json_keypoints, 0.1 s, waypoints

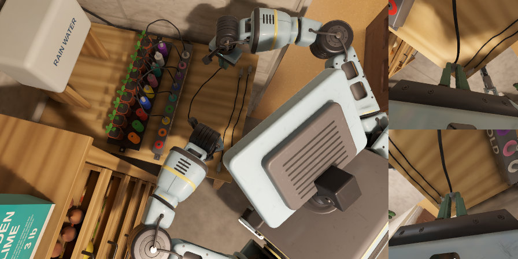R 616 -217 110, -1 -1 -100, 99 10 -1, 12. L 441 83 96, -1 1 -100, -54 -84 -1, 12. Base. Camera 320 202 1030, 22 -16 -96, -73 -68 -5
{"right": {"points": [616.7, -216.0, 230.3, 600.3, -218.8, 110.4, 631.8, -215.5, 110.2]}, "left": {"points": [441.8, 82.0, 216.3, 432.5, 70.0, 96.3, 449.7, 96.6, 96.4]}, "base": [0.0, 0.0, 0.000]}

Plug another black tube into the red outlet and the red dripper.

{"right": {"points": [623.3, -209.2, 257.2, 614.4, -181.4, 140.4, 634.7, -182.8, 140.3]}, "left": {"points": [430.0, 104.8, 233.3, 452.3, 87.3, 116.2, 459.3, 106.4, 116.5]}, "base": [0.2, -0.3, 0.000]}
